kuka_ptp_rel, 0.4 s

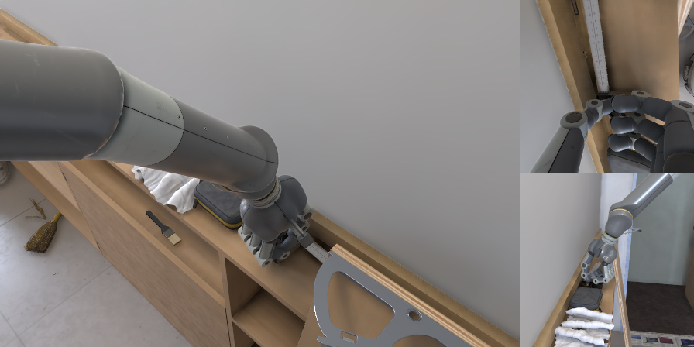R joints -69 42 22 100 -45 24 -150, 106 667 38, 2 40 -92, -15 -90 -40, 0, tips 0 0 175, 30 14 132, 0 15 132, -30 14 132. Torso joints 853. Camera 433 315 683, -54 45 -71, 64 77 0

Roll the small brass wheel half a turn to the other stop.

PTP_REL {A1 -3.57, A2 -0.08, A3 -2.62, A4 0.19, A5 -1.50, A6 -0.12, A7 2.94}
SET_torso({t1 -1.0})
